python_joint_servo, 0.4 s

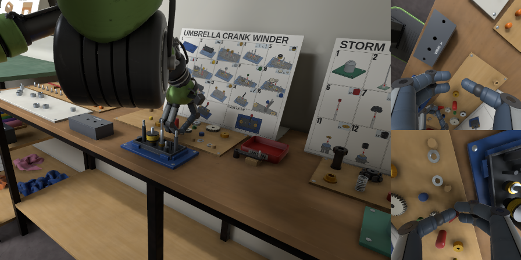R joints -34 6 87 -30 -66 -128, 499 1 20, 0 0 -100, -98 21 0, 0, tips 0 -9 129, 12 6 130, -12 11 131. L joints -9 -9 118 -23 -76 -145, 458 206 110, 0 0 -100, 89 46 0, 17, tips 0 18 129, 12 -17 131, -12 -17 131. Torso joints 640. Base. Camera -50 -405 302, 78 51 -37, 56 -83 5
right.servo_j([-0.596, 0.104, 1.521, -0.532, -1.155, -2.235])
right.gripper.move(0.000)
right.move_thumb(0.000, -0.009, 0.129)
right.move_index(0.012, 0.006, 0.130)
right.move_middle(-0.012, 0.011, 0.131)
left.servo_j([-0.150, -0.152, 2.062, -0.401, -1.329, -2.529])
left.gripper.move(0.017)
left.move_thumb(0.000, 0.018, 0.129)
left.move_index(0.012, -0.017, 0.131)
left.move_middle(-0.012, -0.017, 0.131)
torso.move(0.640)
base.move(0.000, 0.000, 0.000)

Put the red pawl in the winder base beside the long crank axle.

right.servo_j([-0.588, 0.105, 1.740, -0.463, -1.317, -2.409])
right.move_thumb(0.000, -0.006, 0.128)
right.move_index(0.012, 0.005, 0.129)
right.move_middle(-0.012, 0.008, 0.130)
left.move_thumb(0.000, 0.017, 0.130)
